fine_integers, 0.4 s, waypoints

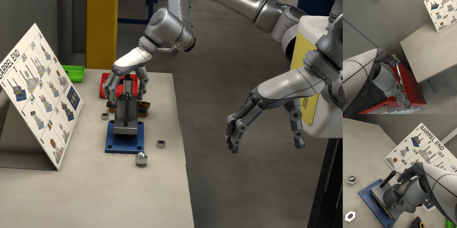R 623 -36 134, 0 -1 -100, 96 26 0, 63, tips 12 11 134, 26 91 135, 7 91 136, -11 44 71. L 417 531 319, 0 0 -100, -100 0 0, 104, tips 9 10 133, 25 -112 135, 7 -113 135, -11 -113 131. Base. Camera 725 1292 750, -16 -88 -44, -99 13 8
62342,-3595,13386,19044,24957,-80,6336,1215,1118,13368,2595,9066,13542,707,9082,13556,-1060,4372,7100,41721,53089,31921,22197,-22192,1,10370,877,991,13309,2490,-11246,13485,651,-11257,13531,-1137,-11328,13127,0,0,0

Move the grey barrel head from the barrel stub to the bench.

62247,-3649,12472,19040,24964,-60,5341,1315,1618,13368,2595,8565,13542,707,8582,13556,-1063,4358,7048,41692,53095,31917,22193,-22188,-2,10370,877,991,13309,2490,-11246,13485,651,-11257,13531,-1137,-11328,13127,7,-5,2
